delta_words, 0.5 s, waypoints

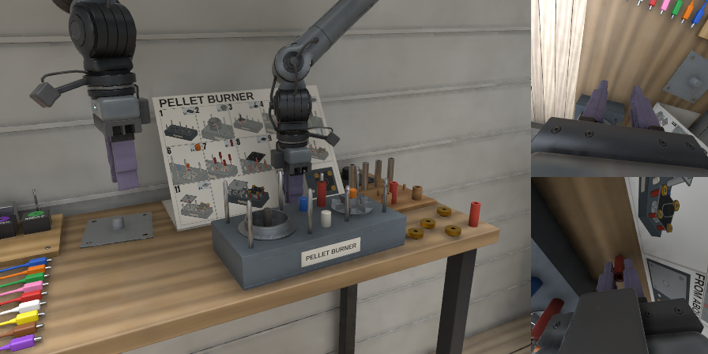R 52 331 851, 0 100 0, -29 0 96, 17. L -218 186 587, 0 100 0, -51 0 86, 36. Base. Camera 373, -1 31 95, 100 3 0

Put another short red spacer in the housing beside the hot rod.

R right 36 up 130 near 67 ccw 1 close 8 L right 0 B500500500
